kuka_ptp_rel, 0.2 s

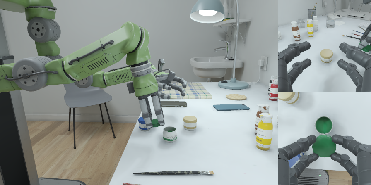R joints -6 11 73 29 137 123 -133, 636 -144 66, 23 2 -97, 10 -100 0, 26, tips 19 -22 145, 18 20 145, -18 18 144, -18 -20 145. L joints 5 5 50 47 92 -76 41, 698 33 113, 55 -81 -21, -82 -57 0, 51, tips 18 34 146, 18 -33 146, -18 -34 146, -18 34 146. Torso joints 528. Camera 692 -710 309, -17 95 -26, 98 17 -5

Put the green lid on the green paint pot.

R: PTP_REL {A1 0.01, A2 4.50, A3 -4.46, A4 -1.50, A5 1.33, A6 -2.25, A7 1.31}
R: GRIP(11.5)
